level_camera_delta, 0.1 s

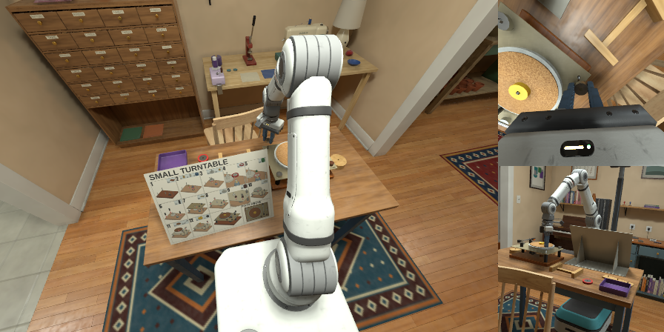R 90 605 642, 0 100 0, -85 0 53, 24. Base. Head -11 51. Camera 1546, 0 78 62, 100 0 0

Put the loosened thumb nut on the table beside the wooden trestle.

R494506515500551500490 B500500500
